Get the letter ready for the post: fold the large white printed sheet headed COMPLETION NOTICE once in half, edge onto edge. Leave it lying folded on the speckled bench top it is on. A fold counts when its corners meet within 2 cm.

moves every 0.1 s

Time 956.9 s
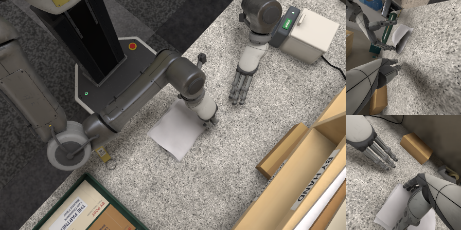C577 R512720312475595518576531443104t509490633i525612635m507612635r489613631e427675275 L561726339541588476559494580038t531395601i528348608m505335610r481343605e563628441

R498503501 L505501493499499499500
R497503501
R497503501
R497503501
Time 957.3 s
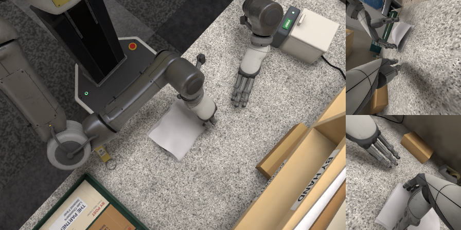C577 R511721312475595518576531443104t509490633i525612635m507612635r489613631e426676275 L562726338542587475559494581038t531395601i528348608m505335610r481343605e563630440

hold
hold
hold
hold
R499501500
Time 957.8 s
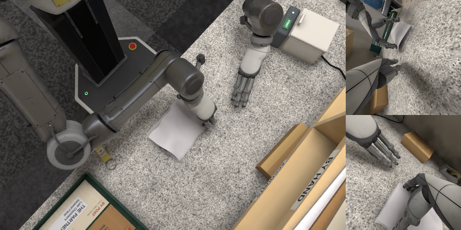C577 R511722312475595518576531443104t509490633i525612635m507612635r489613631e426676275 L562726338542587475559494581038t531395601i528348608m505335610r481343605e563630440

R500503499
R500503499
R500503499
R500503499
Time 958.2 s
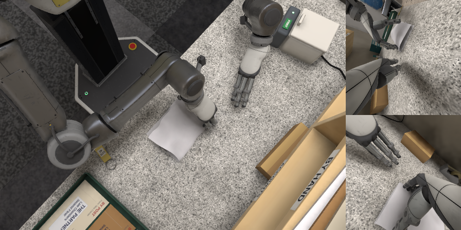C577 R512723312475595518576531443104t509490633i525612635m507612635r489613631e426676276 L562726338542587475559494581038t531395601i528348608m505335610r481343605e563630440

R500502499
R500501499
R500502499
hold
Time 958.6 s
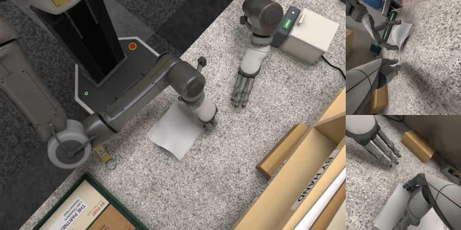C577 R512724312475595518576531443104t509490633i525612635m507612635r489613631e426677276 L562726338542587475559494581038t531395601i528348608m505335610r481343605e563630440

R499501499
R499501499
R499502499
hold
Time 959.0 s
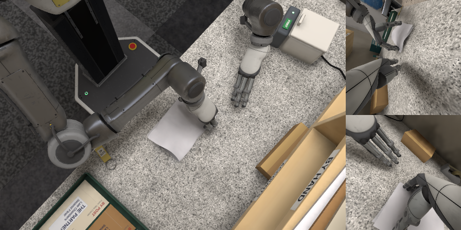C577 R512725311475595518576531443104t509490633i525612635m507612635r489613631e426677276 L562726338542587475559494581038t531395601i528348608m505335610r481343605e563630440

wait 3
Ri500501500
R499500500
R499501500
hold
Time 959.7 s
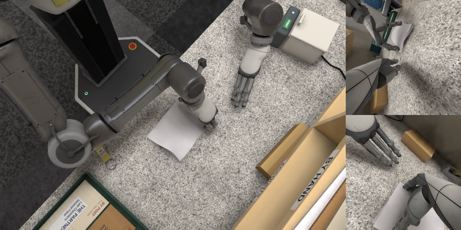C577 R513726311475595518576531443104t509490633i525611635m507612635r489613631e426677276 L562726338542587475559494581038t531395601i528348608m505335610r481343605e563630440

Rm500501500
R498500501501500500500
Rm500502500
hold
R499501500
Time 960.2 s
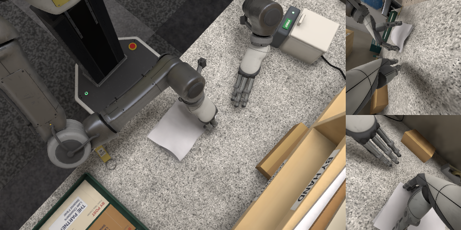C577 R512726311475595518576531443104t509490633i525611635m506612635r489613631e426677276 L562726338542587475559494581038t531395601i528348608m505335610r481343605e563630440

hold
hold
R498499500 L498499501
R498498501e502496497 L497498501
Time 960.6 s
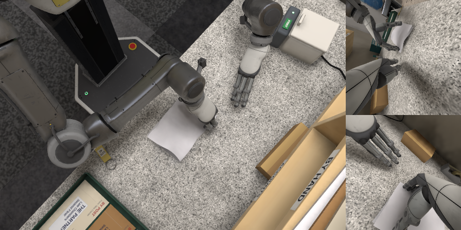C577 R512725311475595518576531443104t509490633i525611635m506613635r489613631e426677276 L561726338542587475559494581038t531395601i528348608m505335610r481343605e563630440

R498497501m500502500 L496498502
R498495500 L496498502
R497495500 L497499502
R497495501m500499500 L497498502500501500500
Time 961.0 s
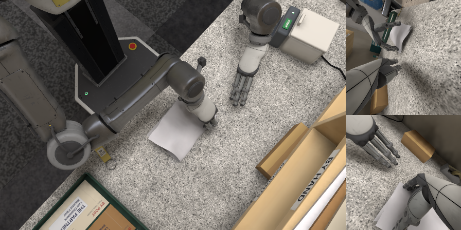C577 R512724312475595518576531443104t509490633i525611635m506614635r489613631e426676275 L561726339542587475559494581038t531395601i528348608m505335610r481343605e563630441

R498495501 L496498502
R498494500 L496498502
R498494500 L496499502
R498494501
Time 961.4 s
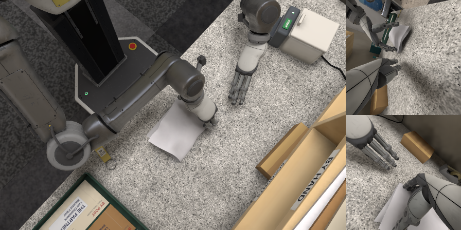C577 R512722312475595518576531443104t509490633i525611635m506613635r489613631e426675275 L559726339542587475560494580038t531395601i528348608m505335610r481343605e563629442

R498494501 L497498501500501500500
R498494501 L496498502
R498493500 L496498502
R498493500 L496499502
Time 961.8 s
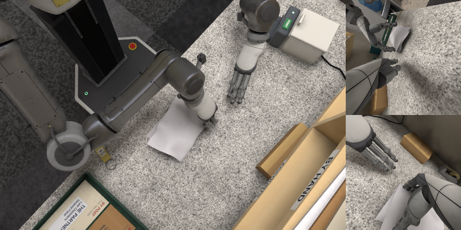C577 R511719312475595518576531443104t509490633i525611635m506613635r489613631e426675275 L558725340541587475560494580038t531395601i528348608m505335610r481343605e563629442

R498493500
R498492501 L496499502
R498491501 L496498502500501500500
R497490501 L496498502
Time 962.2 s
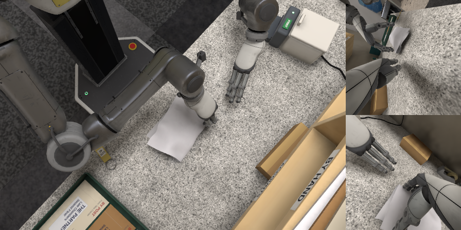C577 R511716313475595518576531443104t509490633i525611635m506613635r489613631e427674274 L558725341541587474561495579038t531395601i528348608m505335610r481343605e563629443

R496489500499500499500 L496498501
R495487500498500498500 L496499502
R493485499498500497500 L496499502
R492485499498500497500 L497498502
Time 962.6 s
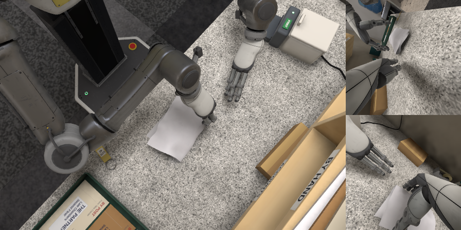C577 R509711312478596516577527442104t509490633i525611635m506613635r489613631e426673273 L556725342541587474561495579038t531395601i528348608m505335610r481343605e563629444

R494490499
R497496500 L498499500
R498499500500500500500
hold
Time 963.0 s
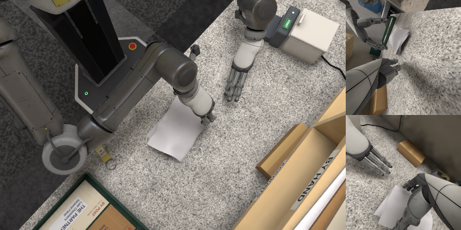C577 R509709312479597515577526442104t509490633i525611635m506613635r489613631e425673272 L556725342541587474561495579038t531395601i528348608m505335610r481343605e563629444

R498500499
R495503493501500501500 L498499501500501500500
R492507487
R491509484501500502500 L498499501
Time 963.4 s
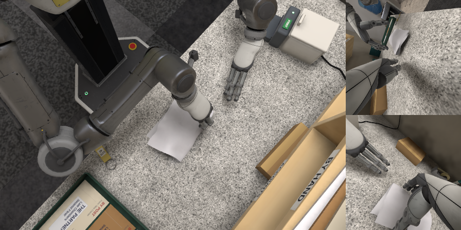C577 R507712309478596516577527442104t509490633i525611635m506613635r489613631e423673271 L556725342541587474562495578038t531395601i528348608m505335610r481343605e563629444

R492510486501500502500 L498499501
R494509489502500502500 L498499502
R496508493e495498496 L498499502
R497508497 L497499502
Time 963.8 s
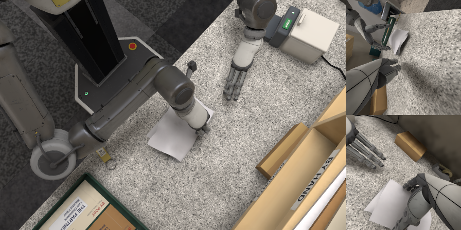C577 R505716304475595518576531443104t509490633i525611635m506613635r489613631e419673269 L556725343541587474562495578038t531395601i528348608m505335610r481343605e563629445

R498507499500500500500
R498507499 L498499501
R498507500 L498498501
R498507500 L497499502
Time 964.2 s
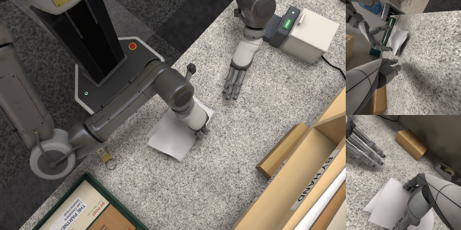C577 R505719304475595518576531443104t509490633i525611635m506613635r489613631e418674269 L555725343541587474562495578038t531395601i528348608m505335610r481343605e562629445

R498506500
R498505500 L498499502
R498505500 L498498501500501500500
R499504500 L498499501
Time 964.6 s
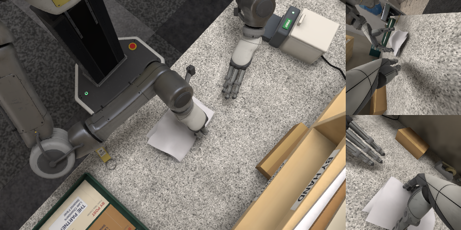C577 R504721304475595518576531443104t509490633i525611635m506613635r489613631e417675270 L555725344541587473562495578038t531395601i528348608m505335610r481343605e562629446

R500504499 L498499501
R500504499 L498499502
R500503499 L498499502
R500502499 L497499501
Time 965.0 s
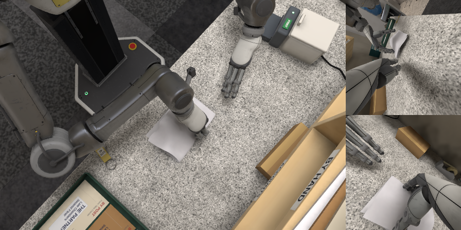C577 R505723304475595518576531443104t509490633i525611635m506613635r489613631e417675270 L554725344540588474562495578038t531395601i528348608m505335610r481343605e562629446

R500502499 L497499501
R500503499
R500502500 L498499502
R500502500
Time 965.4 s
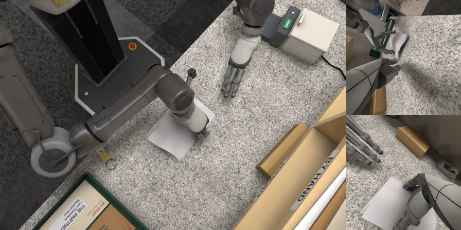C577 R505724303475595518576531443104t509490633i525611635m506613635r489613631e417675271 L554725345540588474562495578038t531395601i528348608m505335610r481343605e562629447

L497499502
R499501499
R499501499 L498499501500501499500
L498499501
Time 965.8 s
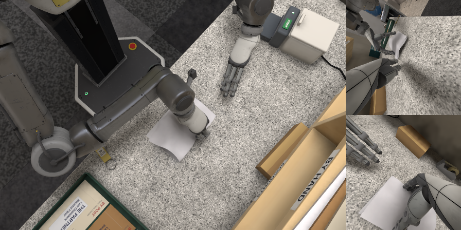C577 R506725303475595518576531443104t509490633i525611635m507612635r489613631e417676271 L554725345541587473563494577038t531395601i528348608m505335610r481343605e562629447

R499500500 L498499501500500500500
hold
hold
R499499500
R498497501
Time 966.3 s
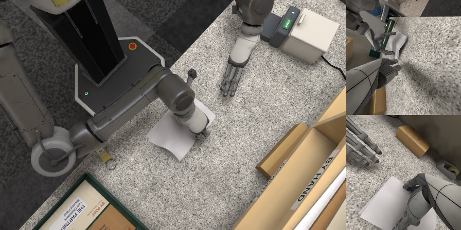C577 R506725303475595518576531443104t509490633i525611635m506612635r489613631e417676271 L553725345541587473563495578038t531395601i528348608m505335610r481343605e562629447

R498496501
R498496501 L499499500
R498495501
R497495501
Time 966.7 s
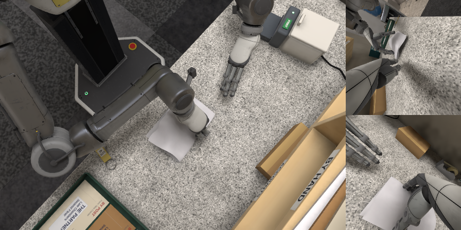C577 R505723304475595518576531443104t509490633i525611635m506613635r489613631e417675271 L553725345541587473563495578038t531395601i528348608m505335610r481343605e562629447

R497495500
R498495500
R499494501
R498494501
